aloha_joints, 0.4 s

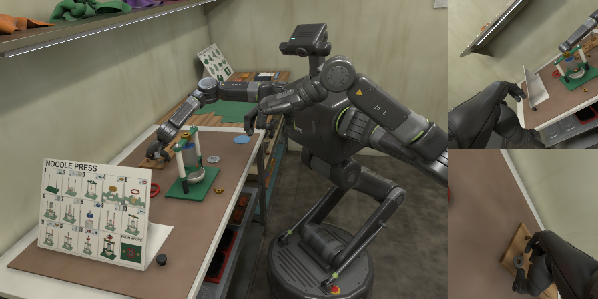R joints 106 47 -112 79 56 -88 74, 582 -438 34, -29 -29 -91, 71 -71 0, 20, tips 17 22 106, 17 72 108, 6 43 74, -10 41 65, -21 39 59. L joints 127 69 -72 108 111 -74 7, 440 235 384, 22 -20 -96, -71 64 -30, 66, tips 15 -6 124, 24 -87 125, 7 -88 125, -10 -41 66, -21 -39 60. Torso joints 188. Base. Camera 830 823 736, -36 -80 -48, -88 46 -10
[2.223, 1.206, -1.252, 1.892, 1.940, -1.286, 0.128, 0.69, 0.015, -0.006, 0.124, 0.024, -0.087, 0.125, 0.007, -0.088, 0.125, -0.010, -0.041, 0.066, -0.021, -0.039, 0.060, 1.844, 0.815, -1.957, 1.384, 0.982, -1.528, 1.297, 0.21, 0.017, 0.022, 0.106, 0.017, 0.072, 0.108, 0.006, 0.043, 0.074, -0.010, 0.041, 0.065, -0.021, 0.039, 0.059, 0.188, 0.000, 0.000, 0.000]

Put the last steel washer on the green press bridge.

[2.223, 1.206, -1.252, 1.892, 1.940, -1.286, 0.128, 0.69, 0.015, -0.006, 0.124, 0.024, -0.087, 0.125, 0.007, -0.088, 0.125, -0.010, -0.041, 0.066, -0.021, -0.039, 0.060, 1.831, 0.814, -1.957, 1.382, 0.976, -1.520, 1.305, 0.21, 0.017, 0.022, 0.106, 0.017, 0.072, 0.107, 0.006, 0.043, 0.074, -0.010, 0.041, 0.066, -0.021, 0.039, 0.059, 0.188, 0.000, 0.000, 0.000]
